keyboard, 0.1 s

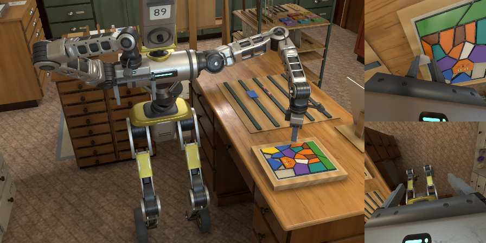R -185 579 1064, 0 100 0, -98 0 -22, 110. L 418 859 1199, 0 100 0, -32 0 -95, 28. Base. Camera 931, -3 54 84, 100 5 0

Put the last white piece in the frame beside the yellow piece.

L> a21 f1 s14 x3
